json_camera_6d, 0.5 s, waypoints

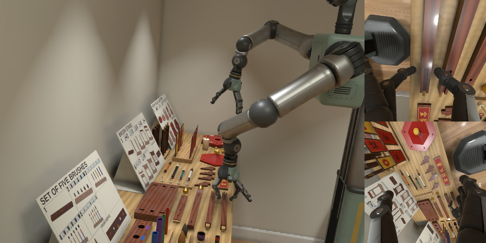R 222 -79 1894, -25 93 26, 85 34 -41, 126, tips 0 -75 145, 23 74 147, 0 74 147, -23 74 147. L 187 325 1619, -9 96 25, -99 -12 10, 35, tips 0 27 145, 23 -103 129, 0 -26 146, -23 -100 131. Base. Camera 743, 9 -96 -25
{"right": {"position": [0.222, -0.079, 1.894], "rotation": [0.470, -0.122, 0.874, 0.846, 0.345, -0.407], "gripper": 0.126, "thumb": [0.000, -0.075, 0.145], "index": [0.023, 0.074, 0.147], "middle": [0.000, 0.074, 0.147], "ring": [-0.023, 0.074, 0.147]}, "left": {"position": [0.187, 0.325, 1.619], "rotation": [-0.125, 0.235, -0.964, -0.988, -0.117, 0.100], "gripper": 0.035, "thumb": [0.000, 0.027, 0.145], "index": [0.023, -0.103, 0.129], "middle": [0.000, -0.026, 0.146], "ring": [-0.023, -0.100, 0.131]}, "base": [0.000, 0.000, 0.000]}

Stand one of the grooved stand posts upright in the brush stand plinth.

{"right": {"position": [0.222, -0.079, 1.893], "rotation": [0.477, -0.121, 0.871, 0.842, 0.347, -0.413], "gripper": 0.126, "thumb": [0.000, -0.075, 0.145], "index": [0.023, 0.074, 0.147], "middle": [0.000, 0.074, 0.147], "ring": [-0.023, 0.074, 0.147]}, "left": {"position": [0.185, 0.343, 1.623], "rotation": [-0.124, 0.235, -0.964, -0.988, -0.119, 0.098], "gripper": 0.036, "thumb": [0.000, 0.027, 0.145], "index": [0.023, -0.103, 0.129], "middle": [0.000, -0.026, 0.146], "ring": [-0.023, -0.104, 0.128]}, "base": [0.000, 0.000, -0.001]}
